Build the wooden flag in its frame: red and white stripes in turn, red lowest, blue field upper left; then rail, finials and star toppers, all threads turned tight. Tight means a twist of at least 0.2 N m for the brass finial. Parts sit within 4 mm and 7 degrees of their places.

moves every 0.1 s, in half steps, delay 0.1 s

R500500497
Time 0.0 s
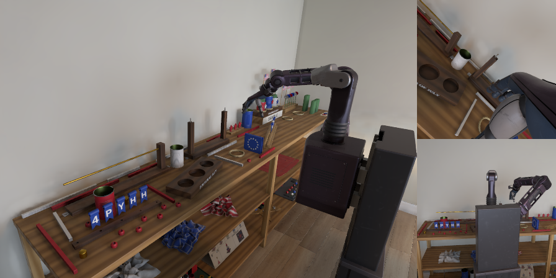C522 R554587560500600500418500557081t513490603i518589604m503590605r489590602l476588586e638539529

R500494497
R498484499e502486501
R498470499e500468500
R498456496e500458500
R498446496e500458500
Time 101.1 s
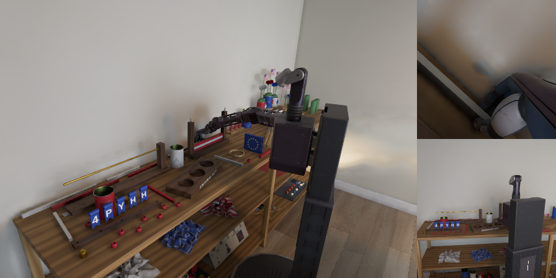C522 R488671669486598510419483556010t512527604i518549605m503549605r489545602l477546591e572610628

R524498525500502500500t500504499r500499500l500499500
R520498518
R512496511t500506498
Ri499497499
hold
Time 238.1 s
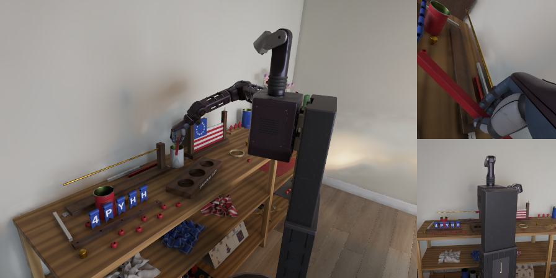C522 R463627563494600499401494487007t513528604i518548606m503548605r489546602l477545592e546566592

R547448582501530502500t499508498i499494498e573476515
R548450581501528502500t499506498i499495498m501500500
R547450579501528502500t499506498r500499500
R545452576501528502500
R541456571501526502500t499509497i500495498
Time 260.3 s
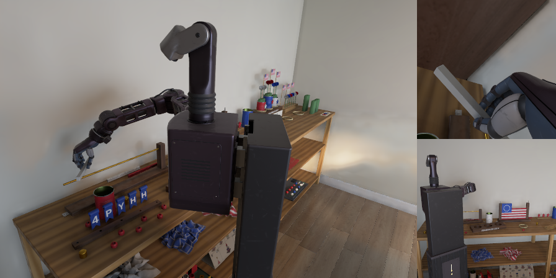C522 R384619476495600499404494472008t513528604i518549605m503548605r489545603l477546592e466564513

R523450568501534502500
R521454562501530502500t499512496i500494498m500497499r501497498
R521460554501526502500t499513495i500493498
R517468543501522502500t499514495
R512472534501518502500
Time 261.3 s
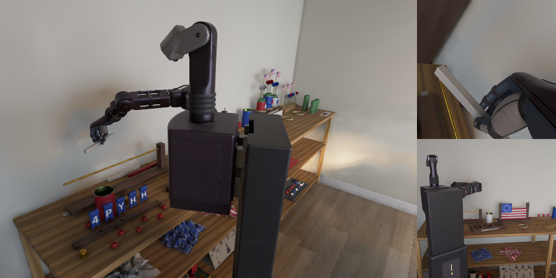C522 R391604497491600501401491506008t513529604i518550605m503548605r489545602l477546592e481561518

Ri500494498
hold
R501500497
hold
R501500497
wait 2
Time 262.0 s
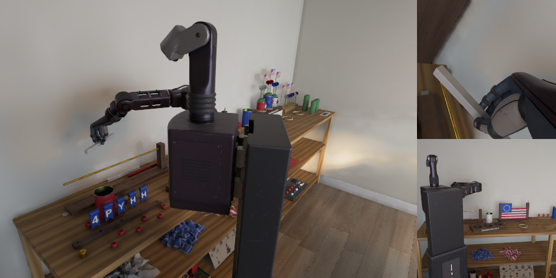C522 R391604498491600501401491506008t513528604i518549605m504548605r489546602l477546592e482561518

B498497498
B494488491
B488476482
B482464474
B478456469
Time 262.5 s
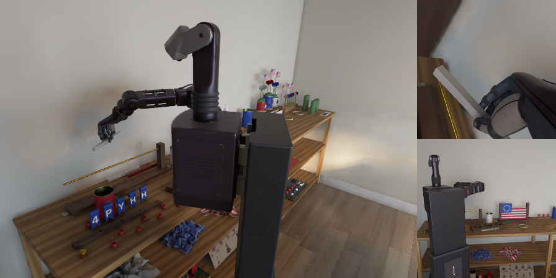C522 R398604507492600502401492510008t513528604i518549605m504548605r489546602l477546592e488561523

B476454466
B476454466
R498498492 B479459470
Rr501496498 B483466476
B489478484
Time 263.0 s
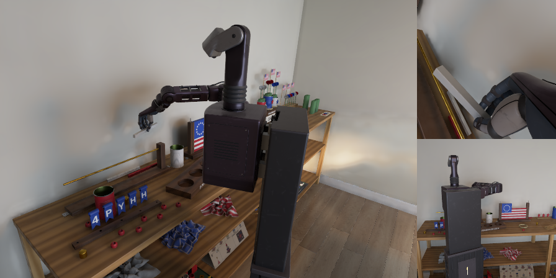C522 R430604542491600502403491522008t513528604i518549605m504548605r489546602l477546592e520561546

B495490492
Rr501498499 B498493494
B496485490
B492473482
R512502514498502501500 B489462475
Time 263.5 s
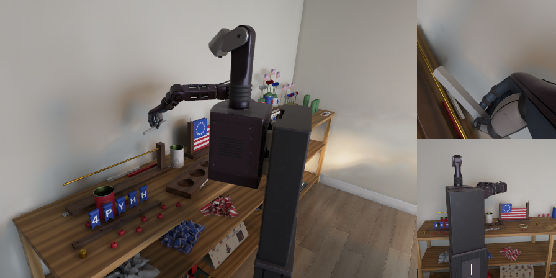C522 R439604551492600504404492525008t513528604i518549605m504548605r490546602l477546592e531561553

Re502492499 B486455470
B485451467
B486453468
B487458472
B489466477
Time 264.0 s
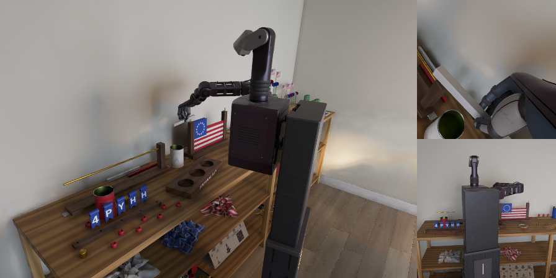C522 R471604583492600503408491537008t513528604i518549605m504548605r490546602l477546592e560560572

B493476484
B497488492
B499494496
B499488491
B497475483
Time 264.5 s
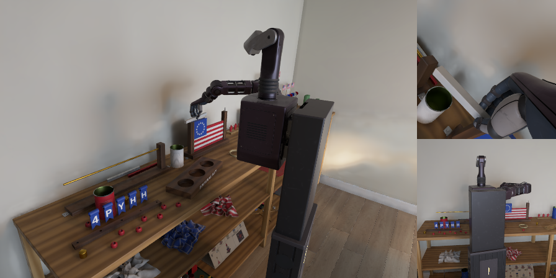C522 R483604593492600504409491541008t513528604i518549605m504548605r490546602l477546592e575560580

B496464477
B495455472
B494451469
B494452468
B495456470
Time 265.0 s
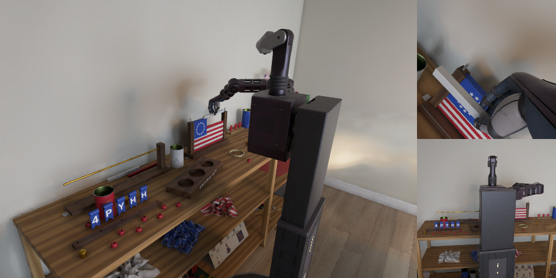C522 R511604619492600505414491550008t513528604i518549605m504548605r490546602l477546592e598560594

B496462475
B497471481
B498483488
Rt499512496m500496498r500498499
hold
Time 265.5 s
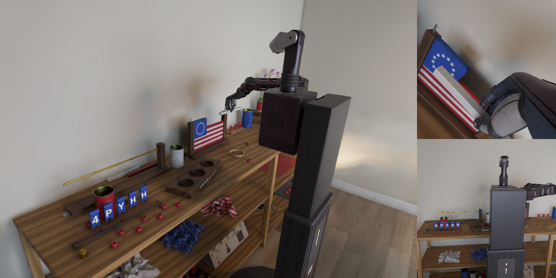C522 R533604635493600505418491556008t513528604i518549605m504548605r490546602l477546592e620560605

hold
hold
hold
hold
hold
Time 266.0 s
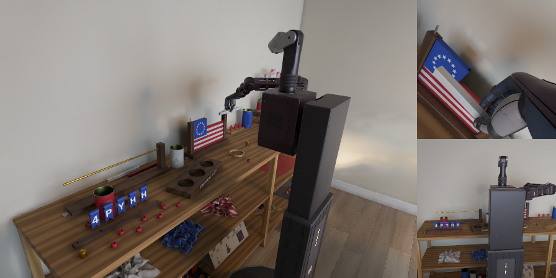C522 R532604634493600505418491556008t513528604i518549605m503548605r490546602l477546592e620560605

hold
hold
hold
R490504512503500503500
R478508526505498504500
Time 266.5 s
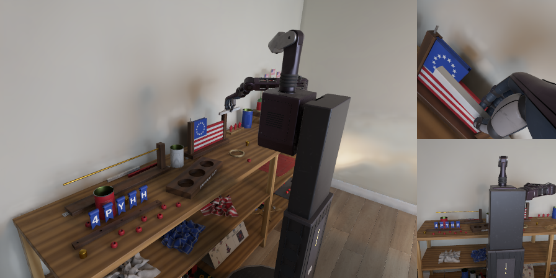C522 R532604634493600506418491556008t513528604i518549605m503548605r490546602l477546592e620560605

R466510537506496505500
R458512543508496506500
R456516549509496508500
R453516552512496508500
R456514549512496508500
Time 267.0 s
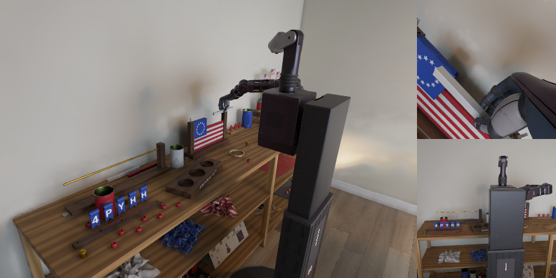C522 R522608646487599511417483553008t513528604i518549605m503548605r490546602l477546592e612561607

R460514544509498508500
R465512538508498506500
R470510532506498505500e461504503
R478508523
R481506516503500503500
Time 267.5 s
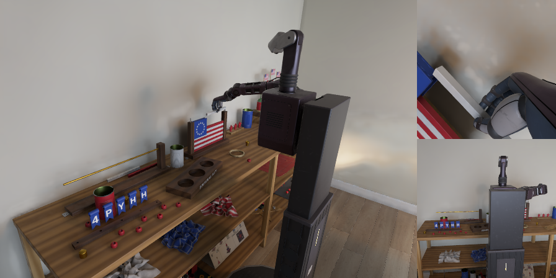C522 R512612657482597517416475549008t513528604i518549605m503548605r490546602l477546592e600564609

R489504507
hold
hold
hold
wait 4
R501500496505498507500
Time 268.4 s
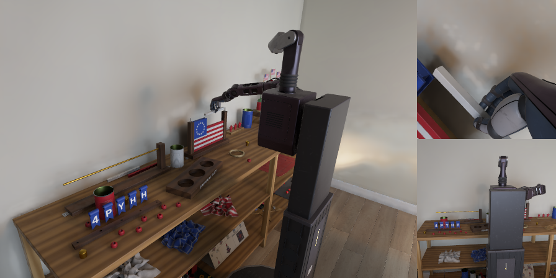C522 R510613659481596518417474549008t513528604i518549605m503548605r490546602l477546592e596564609

R504504495511496515500t500512496
R505508494513496519500
R505508494511496518500
R502508494
R500510494502498504500
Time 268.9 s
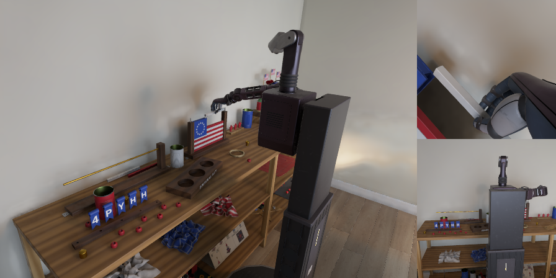C522 R511614659469592525419461544008t513528604i518549605m503548605r490546602l477546592e601568609

R497508492
R495502490
R498500490499500502500
R499502492
R501504493496502502500
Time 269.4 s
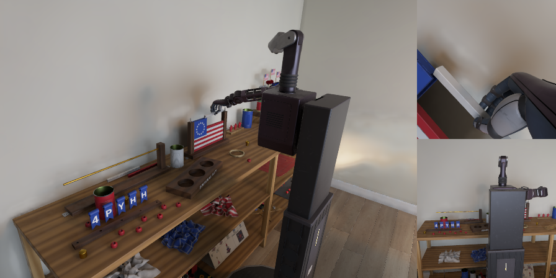C522 R510616658467591525420459543008t513528604i518549605m503548605r490546602l477546592e602570609

R502504494
R504502493497500500500
R506502492497500497500
R504500495491500489500
R500500500486500480500
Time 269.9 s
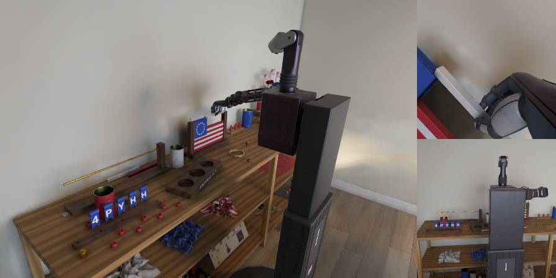C522 R511617657467592523420460545008t513528604i518549605m503548605r490546602l477546592e602570609

R497500503483500477500
R495502503481500479500e462484502
R495502503482500482500
R494502500485500484500
R496502499489500491500
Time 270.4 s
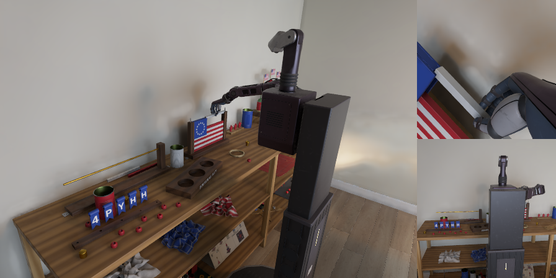C522 R511618658484599507415483550008t513528604i518549605m503548605r490546602l477546592e593565609

R498498499497500497500
hold
hold
R500514497
R500530497
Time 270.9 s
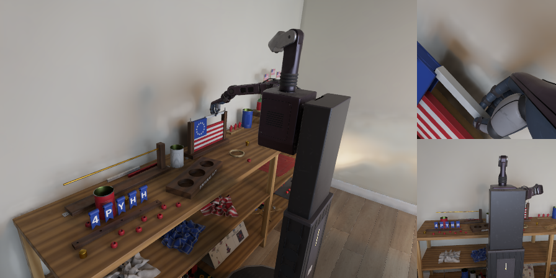C522 R511618658488599503414489550008t513528604i518549605m503548605r490546602l477546592e590565609

R500538497
R500538497
R500534497
R500530497
R500524497
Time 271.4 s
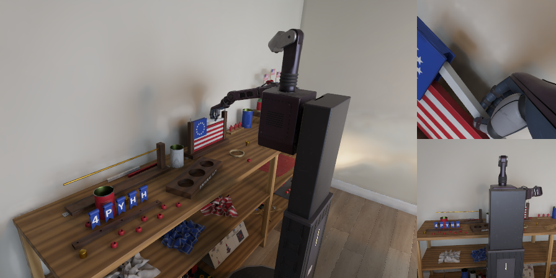C522 R510627658488599503414489550008t513528604i518549605m503548605r490546602l477546592e589570609

R500516497501500498500
R500510497
hold
Rt498513496m500496498
Ri499493498
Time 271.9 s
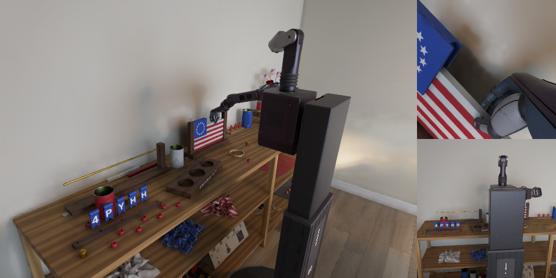C522 R510631658489599504414489550008t513528604i518549605m503547605r490546602l477546592e588572609

Rt499510497i500495499r500499499
Rt500503499i500498500m500499500r500499500
Rt500499500i500501500m500501500r500501500l500501500
Rt500497500i500503499m500503500r500503500l500504500
Rt500495500i500505500m500505500r500504500l500505500
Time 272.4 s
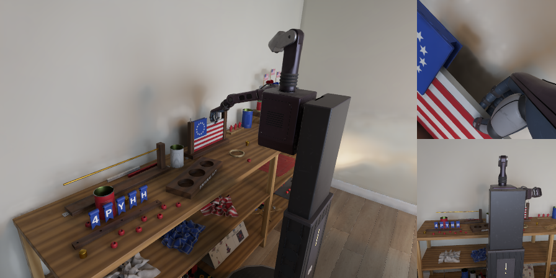C522 R510631658489599504414489550009t513527604i518550606m503548605r490546602l477546592e588572609

Rt500493500i500508500m500509500r500509500l500512500
Rt500496500i500505500r500509500
Rr500507500
R501494496l500503500
R504482495
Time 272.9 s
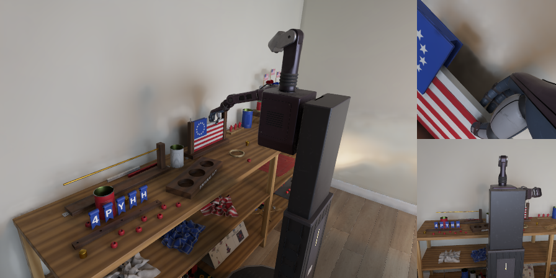C522 R510632658489599503414489550024t513521604i518557605m503557605r490557602l477558592e587572609

R506468492500502500500t499500500e512476505
R517458483498508499500
R528454474495514496500
R538450464495520493500
R546448458495524493500
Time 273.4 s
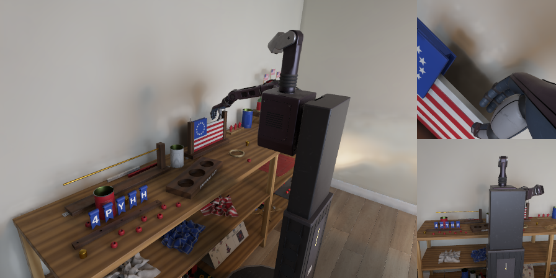C522 R514624656490600503417491555024t512521604i518557605m503558605r490558602l477560592e593565609

R554448452492528494500
R560446448491530492500
R557450451491528492500
R552454455491526492500e546480489
R542460460492524494500
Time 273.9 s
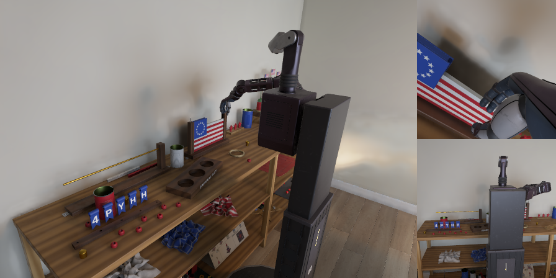C522 R528610644496600498433499574024t512521604i518557605m503558605r490558602l477560592e610557607

R533468468494518495500
R518482482495510496500
hold
R500500497
hold
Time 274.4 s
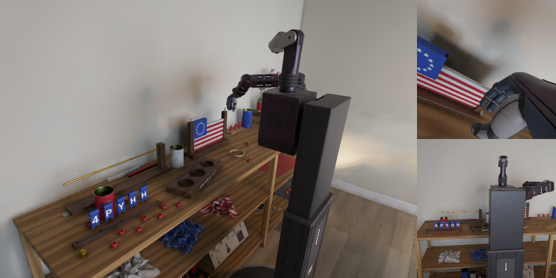C522 R536604638499600494444504583024t512521604i518558605m503558605r490558602l477560592e615555606

hold
hold
B500502504
B501508515
B503515531
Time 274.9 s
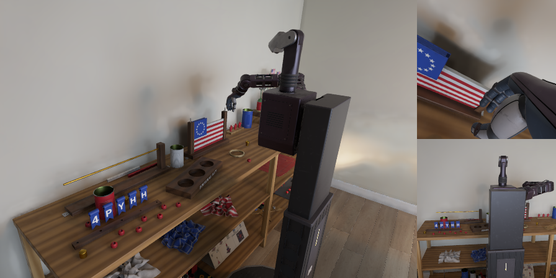C522 R534604637499600494443505582024t512521604i518558605m503558605r490558602l477560592e615555606

B504523547
B505529558
B505533564
B505534567
B505533567
